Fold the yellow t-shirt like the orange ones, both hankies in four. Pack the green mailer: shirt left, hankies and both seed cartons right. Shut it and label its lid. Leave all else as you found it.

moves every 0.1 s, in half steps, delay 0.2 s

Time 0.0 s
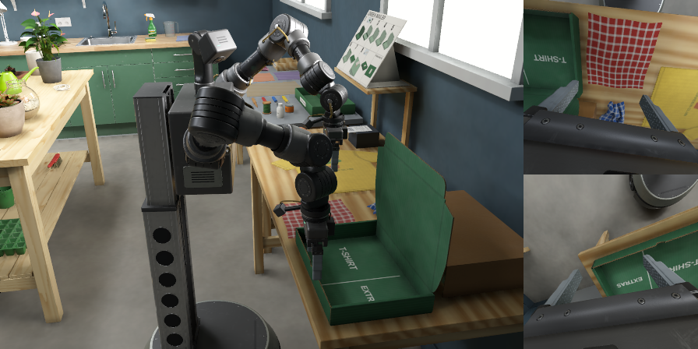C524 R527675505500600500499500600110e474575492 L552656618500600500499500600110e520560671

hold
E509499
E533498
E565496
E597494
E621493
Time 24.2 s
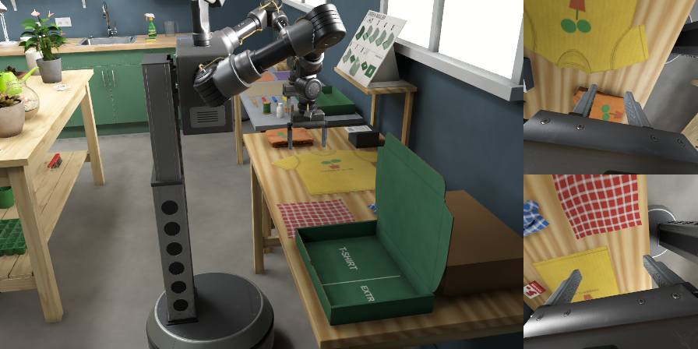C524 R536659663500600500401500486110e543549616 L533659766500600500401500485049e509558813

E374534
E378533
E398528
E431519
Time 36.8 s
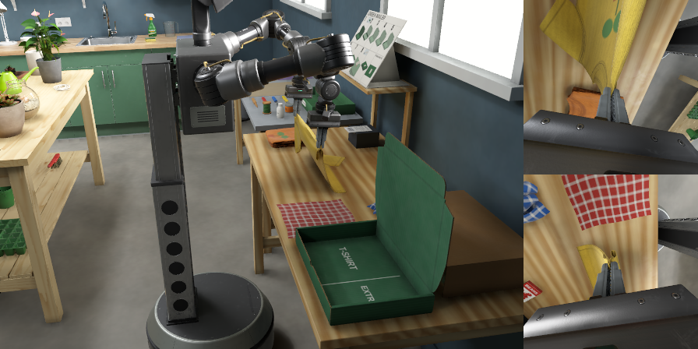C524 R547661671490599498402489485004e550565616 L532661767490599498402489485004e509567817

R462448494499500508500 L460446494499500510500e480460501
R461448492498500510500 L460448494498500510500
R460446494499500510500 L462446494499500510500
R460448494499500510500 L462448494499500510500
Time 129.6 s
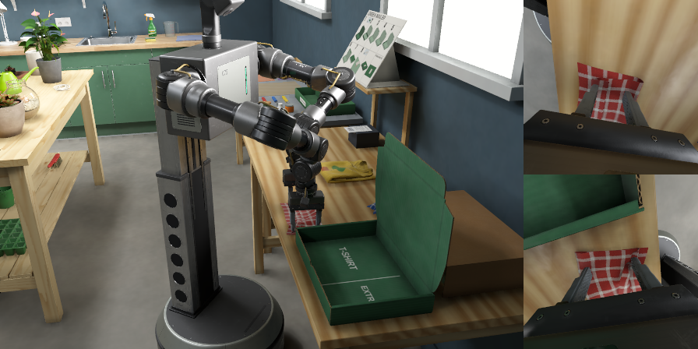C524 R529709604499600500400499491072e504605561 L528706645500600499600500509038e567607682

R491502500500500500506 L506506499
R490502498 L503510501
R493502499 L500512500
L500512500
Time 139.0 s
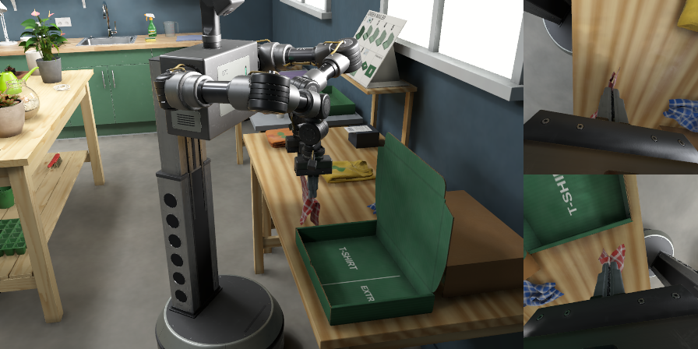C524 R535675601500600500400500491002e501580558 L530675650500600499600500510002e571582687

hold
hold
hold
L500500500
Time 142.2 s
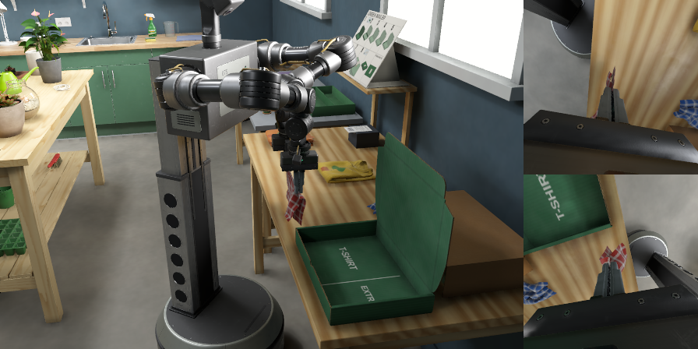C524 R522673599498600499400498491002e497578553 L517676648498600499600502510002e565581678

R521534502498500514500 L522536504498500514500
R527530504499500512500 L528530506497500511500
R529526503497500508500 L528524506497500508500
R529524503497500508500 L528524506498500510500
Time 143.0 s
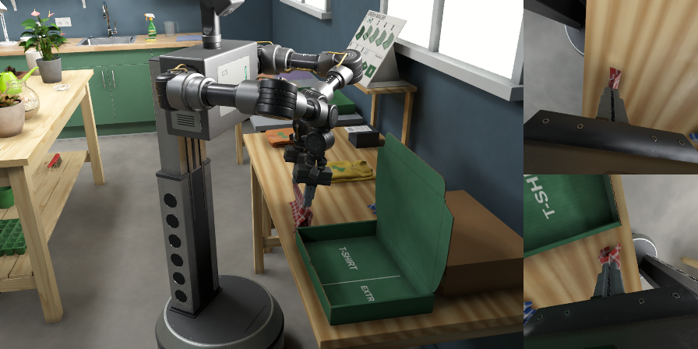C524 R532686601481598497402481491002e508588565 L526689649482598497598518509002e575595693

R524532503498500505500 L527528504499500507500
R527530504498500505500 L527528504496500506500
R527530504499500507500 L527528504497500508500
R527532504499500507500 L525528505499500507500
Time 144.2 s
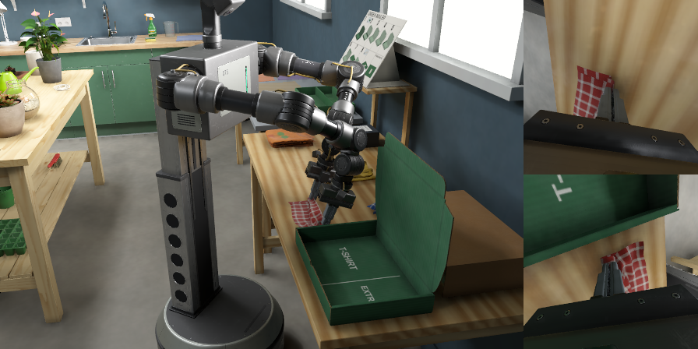C524 R546705603467594495406466492002e520605591 L541705651467594495594534508002e579608705

hold
R500500500
hold
hold
hold
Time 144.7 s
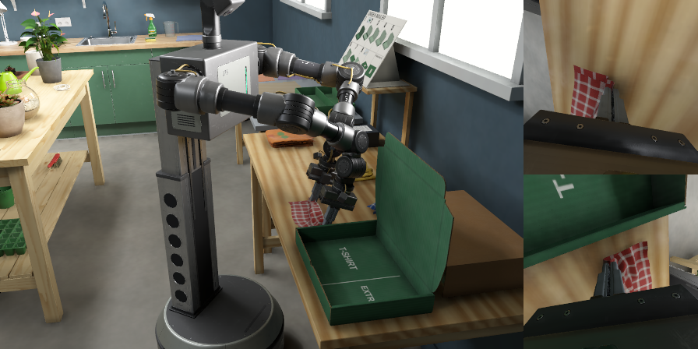C524 R547706603466594495406466492002e520606593 L541706651467594495594534508002e579608705

R504500500501500497500 L503500501
R509500500501500493500 L508500503
R513502498501500488500 L513500504
R515502499502500486500 L516502505
R518502500503500485500 L516502505
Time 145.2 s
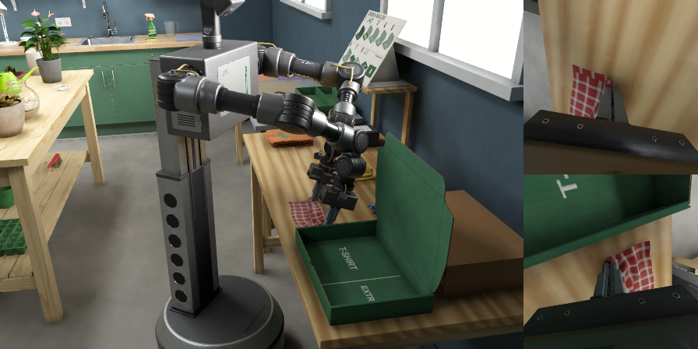C524 R548706603470595495405470492002e520605590 L542706652467594495594534508002e579608706

R519502502503500485500 L516502505501500502500
R513500500502500486500 L514500506
R511500499500500491500 L510500506
R506500499500500496500
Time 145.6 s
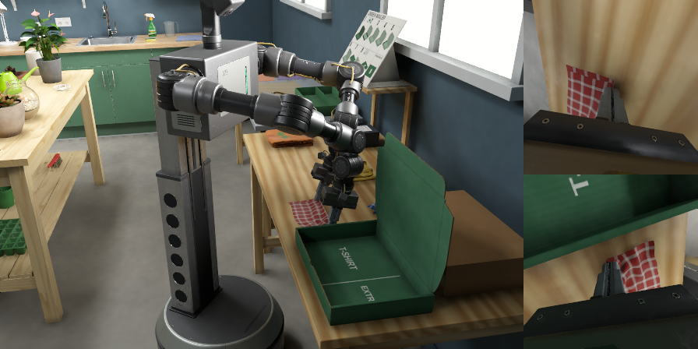C524 R551706603480598497402480491002e518604585 L546707652466594495594534509002e579608707

hold
hold
hold
R501500497499500498508 L501500502500500500510
R503498496499500498516 L504498503500500500515
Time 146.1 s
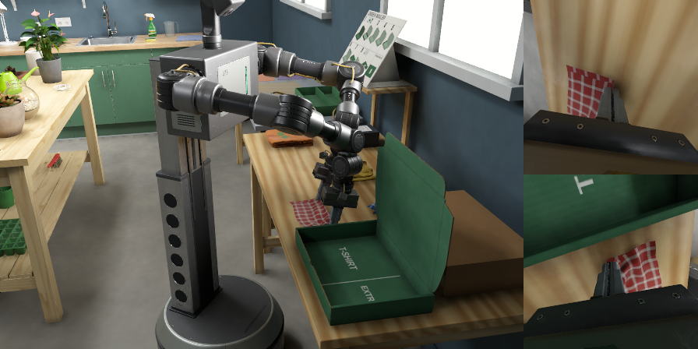C524 R552706603482598497402482491002e518604584 L546707653466594495594534509002e580608708

R504498498499500498500 L505496502
R503498501499500498522 L507494501500500500511
R504496503
R503496501 L504496500
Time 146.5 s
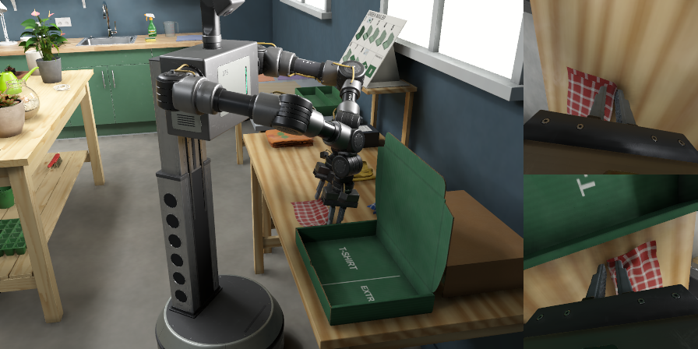C524 R553706603484599497402484491027e518603584 L547706653466594495594534509026e580607708

R503498501502500499500
hold
hold
hold
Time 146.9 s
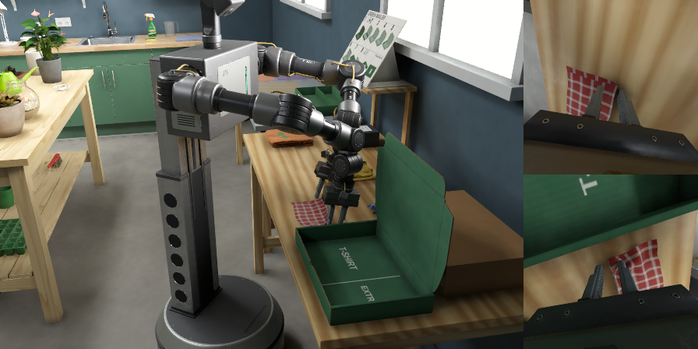C524 R554705603484599498402484491027e518603584 L548705653466594495594534509026e580607709

R498492501500500496500 L504490503501500497500
R498480501500500491500 L509480504502500495500
R496468502502500486500 L515468503502500490500
R496462506503498480503 L517460507501500488503
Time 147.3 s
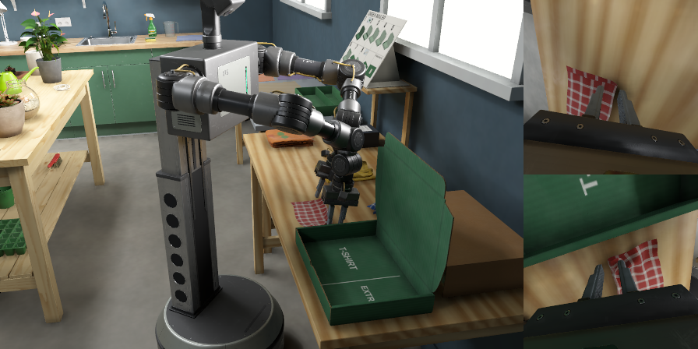C524 R554704603486599498401486491027e517603582 L549704653467594495594533509026e580606709

R490460512504490482500 L518454518502506486500
R486464516503480487507e488462472 L517454529501510484507
R483470520502472495500 L517456538501514484500
R481476521502468499504 L516458544501516484504e507448523
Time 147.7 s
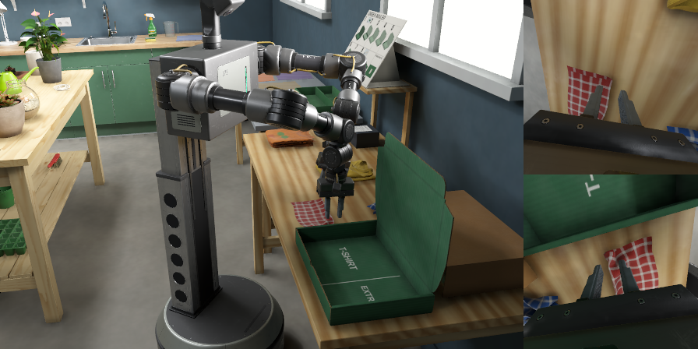C524 R552696605499600499401499484034e513595572 L553695657477597496597523506033e582597711

R478480523501466502500 L514458545501518484500e506446524
R478480523500466500504 L515458542501518484504
R476480524500466500500 L514460545502518486500
R479480524500466500504 L514460545502518486504
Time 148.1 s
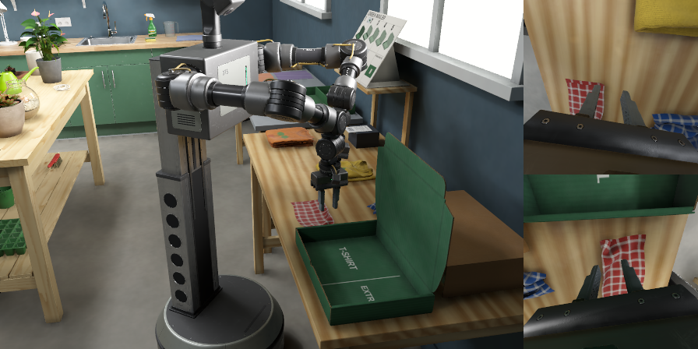C524 R548691610500600500408500461042e512589572 L556686666489599498599511494041e583587716

R481484525500466500500 L517462543502518486500
R481488525501466502500 L521468541500516487500
R485492519501466502500 L518478531500514491500
R489496514500466500500 L513486520501514497500
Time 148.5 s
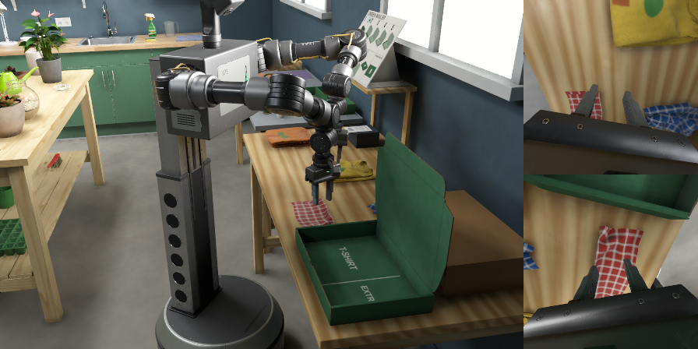C524 R544688614500600500418500442046e513586573 L559679673497600500598503483045e583580721

R492500511500466500500 L509490513500512500500
R492500511500466500500 L509492513500512500500
R492500511500466500500 L509492513500512500500
R493500513500466500500 L510492515500512500500
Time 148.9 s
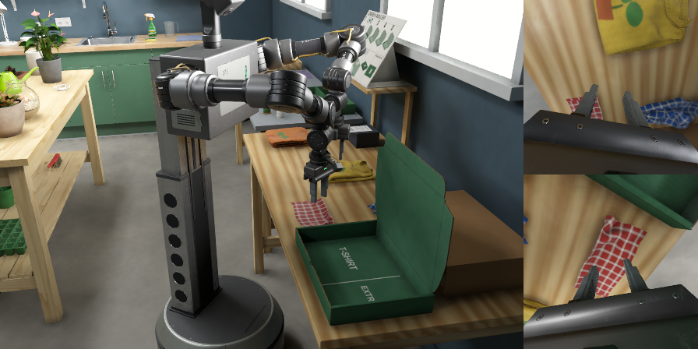C524 R542688617500600500437500422046e514584575 L562676678500600499596500472045e583577727

R493502513500466500500 L510492515500512500500
R493502513500466500500e505490518 L512494514500512500500e497488513
R495502512500466500500 L514494513500512500500
R495502512500466500500 L514494513500512500500
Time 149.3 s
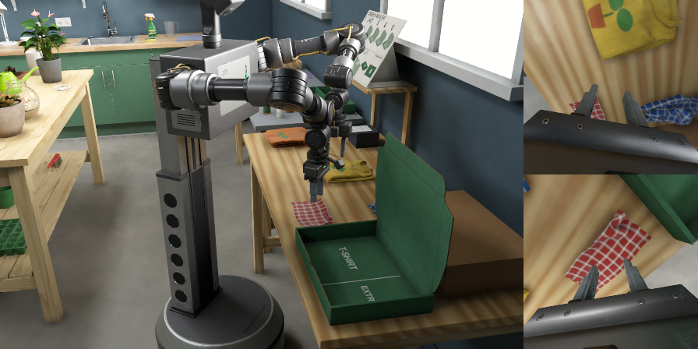C524 R540688620500600500456500410046e514584576 L564675681500600499594500465045e583576731

R493502513500466500500 L512494514500510500500
R493502513500466500500 L512494514502510499500
R493502513500466500500 L514494513502512499500
R493504513500468500500 L514494513500512500500
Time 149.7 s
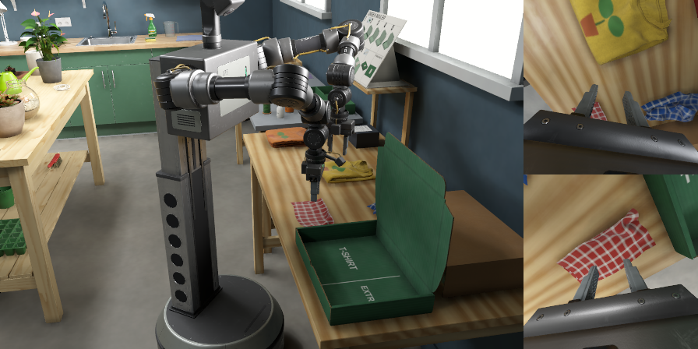C524 R539688622500600500479500402046e515582579 L567673684500600499591500458045e582574734

R495504512500472500500 L511494512500510500500
R496502509501476502500 L508496512500508500500
R496500506500482500500 L506496508500506500500
R496500505500488500500 L505496504500504500500
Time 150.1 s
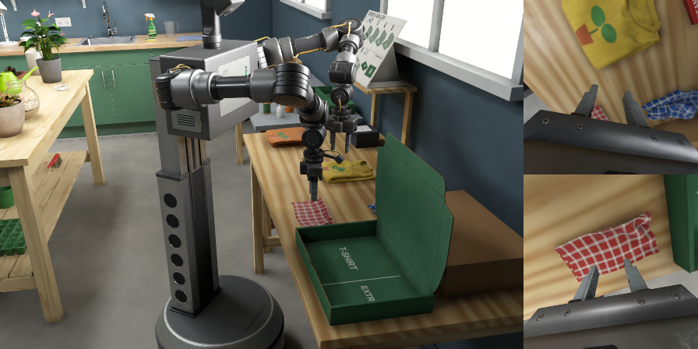C524 R538689625500600500503500400046e517582582 L569672687500600500586500450045e582573738

R497500504500492500500
L500500500500502500500
L500500500
hold
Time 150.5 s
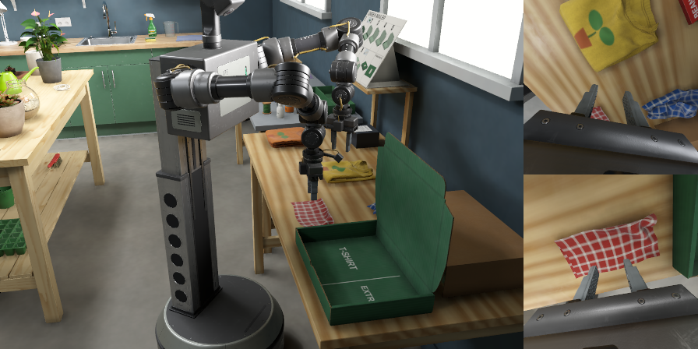C524 R537689626500600500510500400046e517581582 L570672687500600500585500448045e582573739

hold
R500504500
R500512500
R500518500500498500500 L500500500
R502524499
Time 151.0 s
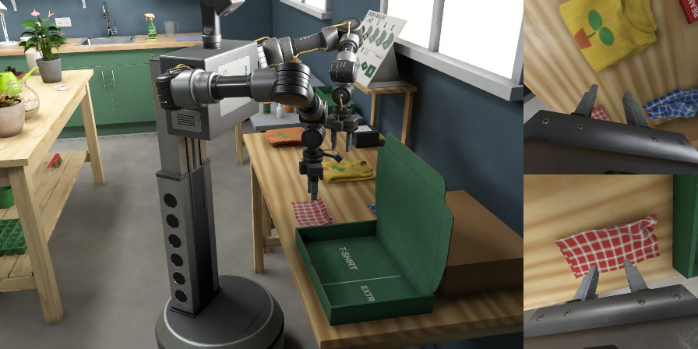C524 R537690626500600500509500400046e517582583 L570672687500600500585500448045e582573739

R503530501500496500500
R503536501500496500500
R504538503500496500500
R504538503500496500500
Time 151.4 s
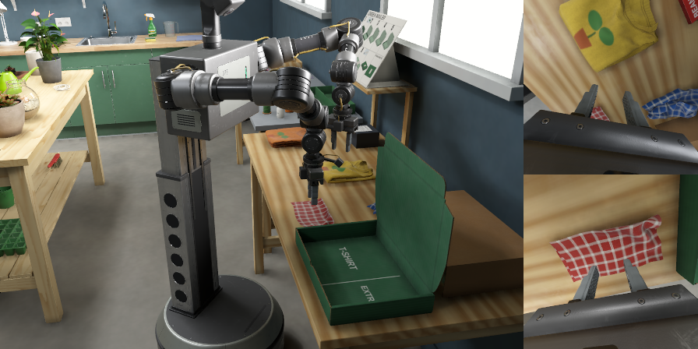C524 R538695626500600500512500401046e518587583 L570672687500600500585500448045e582573739

R503538501500496500500e501544497 Le500498500
R502538499e497544495
R499534498
R498528501
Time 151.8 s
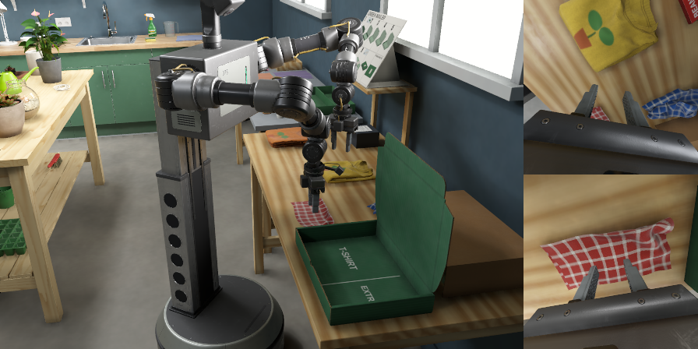C524 R539703626499600500514500401046e518595584 L570672687500600500585500448045e582573739

R500520500
R500514500
hold
R500502500
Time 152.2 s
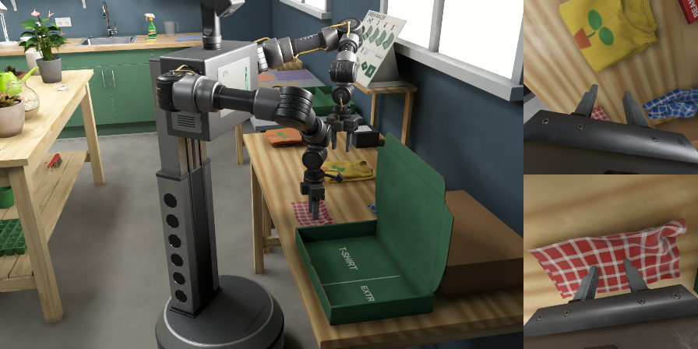C524 R539709626499600500514500401046e518599584 L570672687500600500585500448045e582573739

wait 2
R500502500500500500490
R500502500500500500490
hold
R500502500500500500504
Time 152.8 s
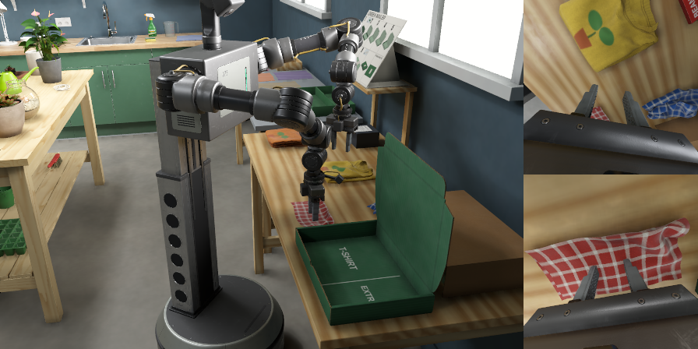C524 R539709626500600500514500401037e518599584 L570672687500600500585500448045e582573739

R499502498500500500497
hold
hold
hold
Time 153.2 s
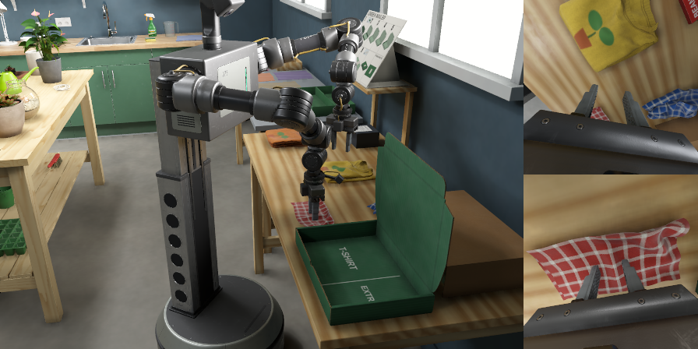C524 R539709626500600500514500401037e518599584 L570672687500600500585500448045e582573739

R500502500500500500493
hold
hold
hold
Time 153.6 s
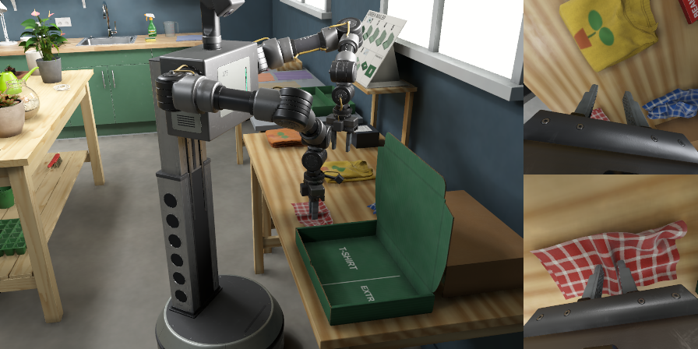C524 R539709626500600500515500401026e518599584 L570672687500600500585500448045e582573739

R499502498498500501495
hold
hold
hold
R499504498500500500494
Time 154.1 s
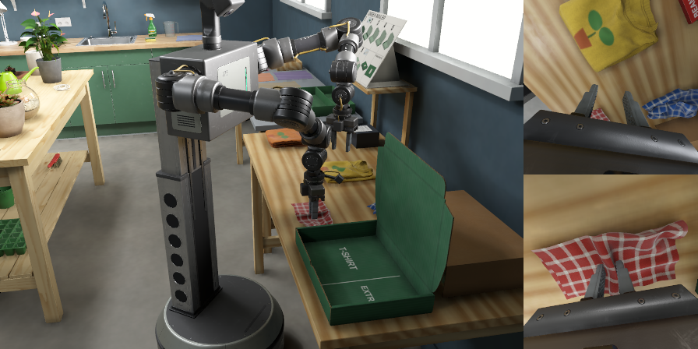C524 R539709626500600500515500401021e518599584 L570672687500600500585500448045e582573739

hold
hold
hold
R499502498500500500494
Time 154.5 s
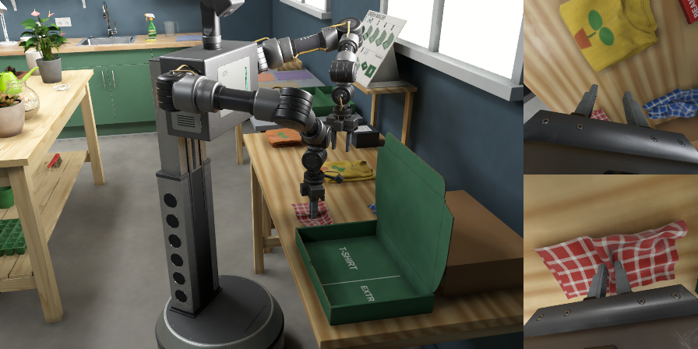C524 R539709626500600500515500401016e518599584 L570672687500600500585500448045e582573739

hold
hold
hold
R500502500500500500497
hold
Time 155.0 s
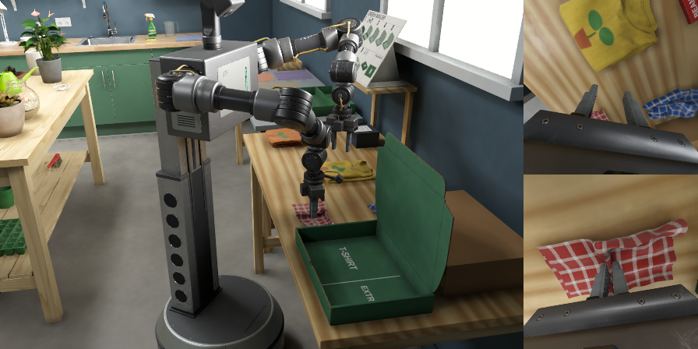C524 R539709626500600500515500401009e518599584 L570672687500600500585500448045e582573739

R500502500500500500505
hold
R500502500500500500495
hold
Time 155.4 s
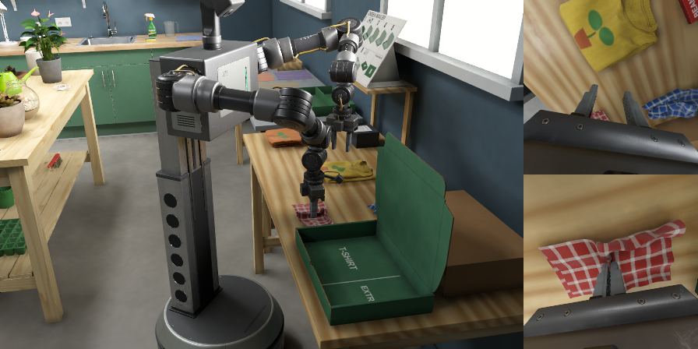C524 R539709626500600500515500401006e518599584 L570672687500600500585500448045e582573739

hold
hold
hold
hold
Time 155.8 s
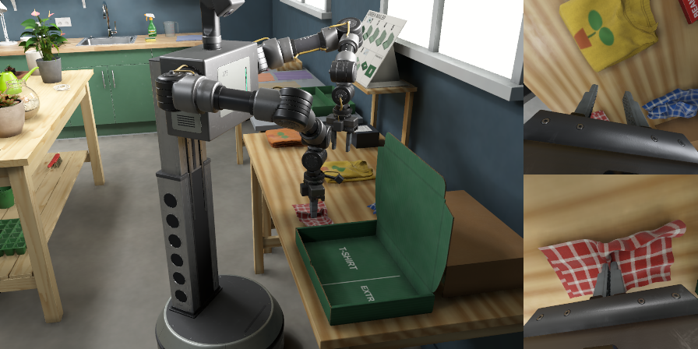C524 R539709626500600500515500401003e518599584 L570672687500600500585500448045e582573739

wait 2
R497496499
R497490499
R497478499
R497470499
R496462500
R494456501
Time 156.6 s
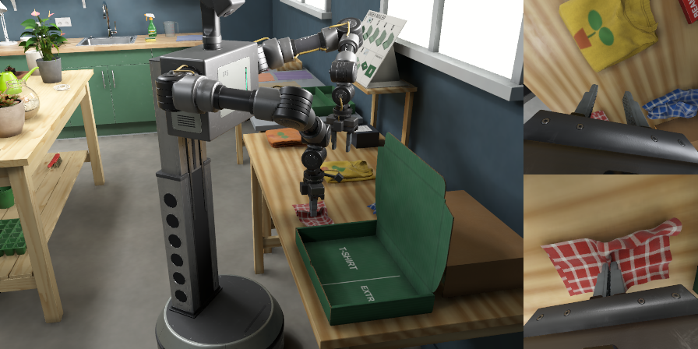C524 R538706626500600500515500401003e518596583 L570672687500600500585500448045e582573739

R491454500
R488454499
R485454501
R483454502
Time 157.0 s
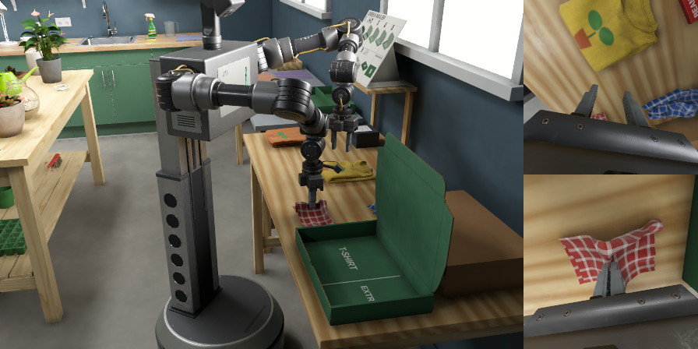C524 R537698626500600500515500401003e517591582 L570672687500600500585500448045e582573739

R481456503
R481458503
R480458501
R481458503
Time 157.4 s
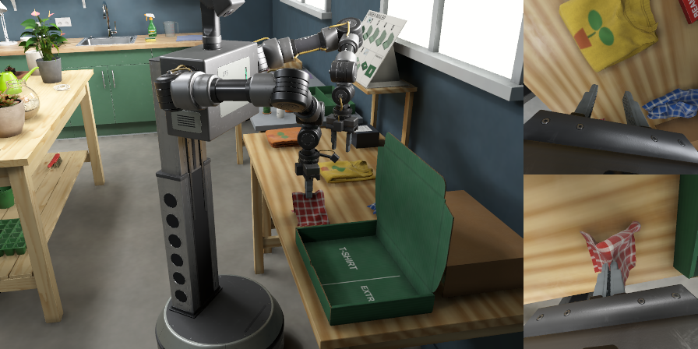C524 R533688626500600500515500401003e515582579 L570672687500600500585500448045e582573739

R483462502
R485468501e495470498
R489476501e496474502
R494484501
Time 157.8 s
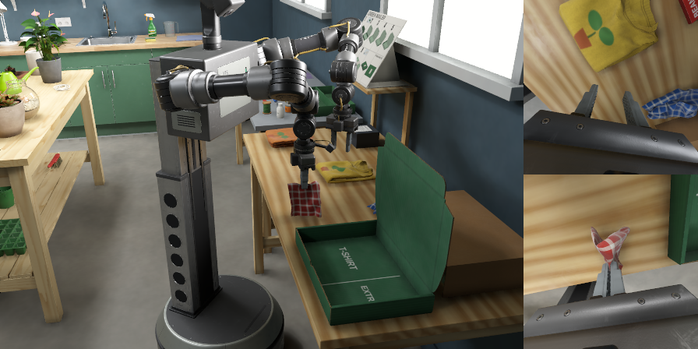C524 R530679627500600500515500401003e514576578 L570672687500600500585500448045e582573739

hold
hold
hold
hold
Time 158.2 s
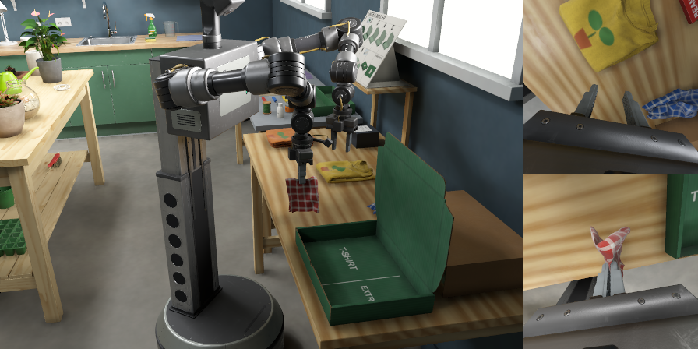C524 R528677627500600500515500401003e513573578 L570672687500600500585500448045e582572739

hold
hold
hold
hold
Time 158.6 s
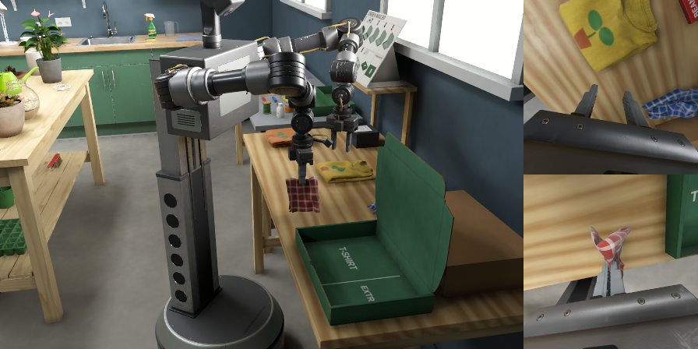C524 R529677627500600500515500401003e513573578 L570672687500600500585500448045e582572739

hold
hold
hold
hold
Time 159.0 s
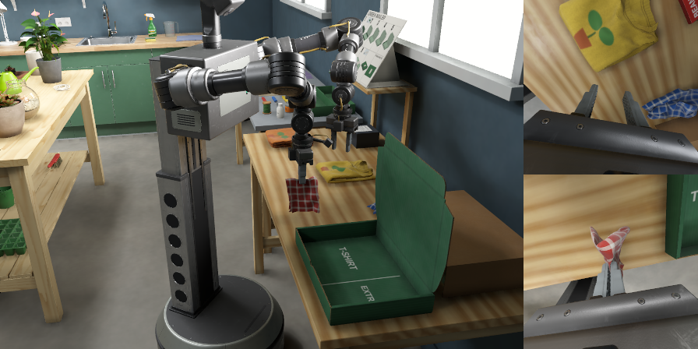C524 R529677627500600500515500401003e513573578 L570672687500600500585500448045e582572739

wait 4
R497500504
R496500509
R495502516
R494504523
R492506529
R492506533
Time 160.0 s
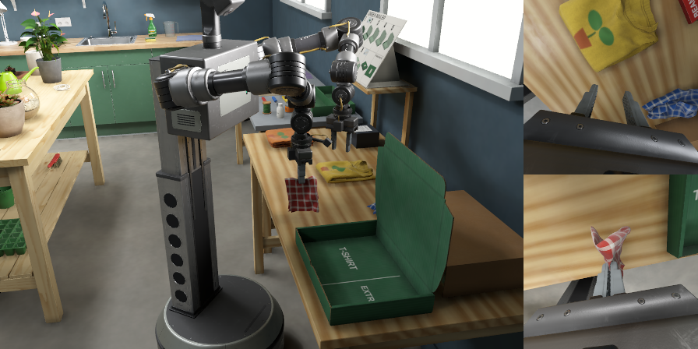C524 R528677629500600500515500401003e514574580 L570672687500600500585500448045e582572739

R492508533
R493512530
R496520513
R497526495
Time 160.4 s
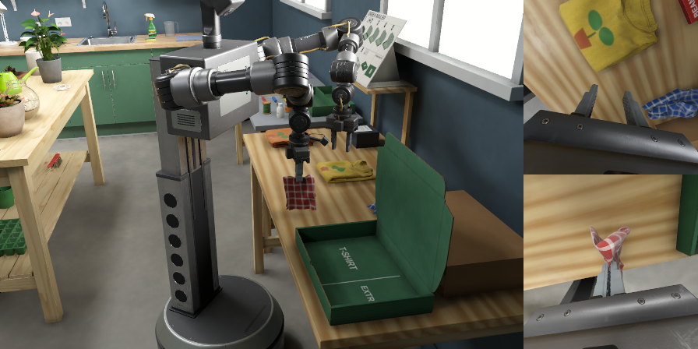C524 R526678635500600500515500401003e517575585 L570672687500600500585500448045e582572739

R501526479
R503522471
R504520469502500499500
R504516469504500500500
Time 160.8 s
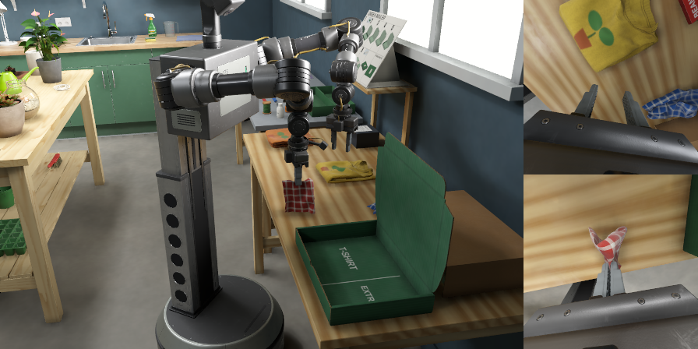C524 R526684634500600500515500401003e517580584 L570672687500600500585500448045e582572739

R504514469505502502500
R504514469507502501500
R504514469507500501500
R503514467507500501500
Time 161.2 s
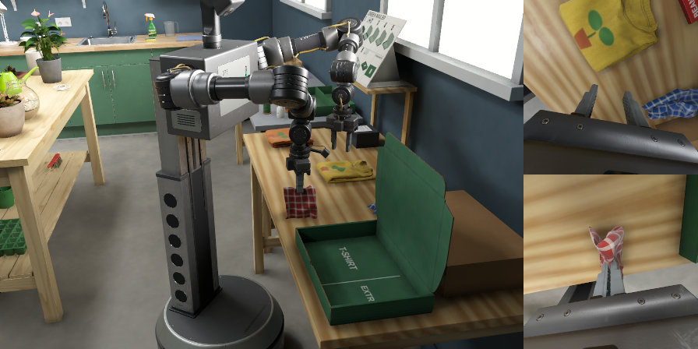C524 R527687628499600503514503401003e514583576 L570672687500600500585500448045e582572739

R504514469507500501500
R504516469507500501500
R505518470
R503518471504500500500
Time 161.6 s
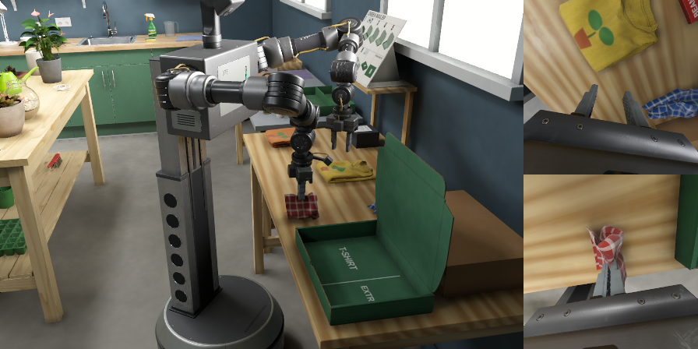C524 R528690621499600508514508401003e510586568 L570672687500600500585500448045e582572739

R503520471507500501500e482512473
R504522473507500501500
R503522471507500501500
R504520473507500501500
